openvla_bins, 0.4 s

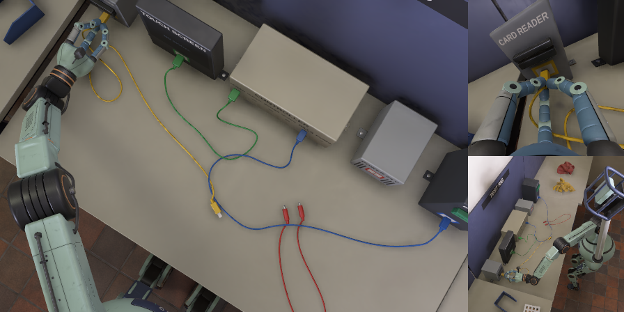R -349 -337 1176, 47 -85 25, 43 47 77, 5, tips 0 -9 145, 6 6 144, -14 4 147. Base. Camera 1184, 0 -11 -99

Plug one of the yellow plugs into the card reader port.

129 127 127 128 128 128 3 128 129 127 127 127 126 130 127 127 128 128 128
